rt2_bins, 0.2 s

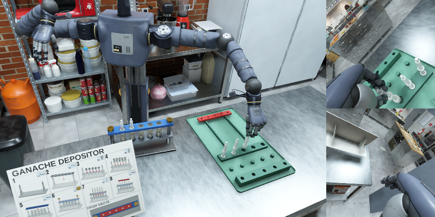R 379 -270 402, 0 0 -100, 100 0 0, 96, tips 15 -12 123, 21 106 124, 4 106 125, -13 107 122, -28 104 102. L 441 710 136, 0 0 -100, -96 -28 0, 4, tips 15 -37 124, 24 -54 126, 7 -57 125, -10 -41 57, -21 -40 52. Base. Camera 1350 443 914, -79 -13 -60, -18 98 2

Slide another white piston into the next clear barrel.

0 128 128 128 128 128 128 0 128 128 128 128 128 128 128 128 128 128 128 128 128 128 128 129 124 165 128 128 128 255 128 128 128 128 128 128 128 128 128 127 127 128 128 128 128 128 128 128
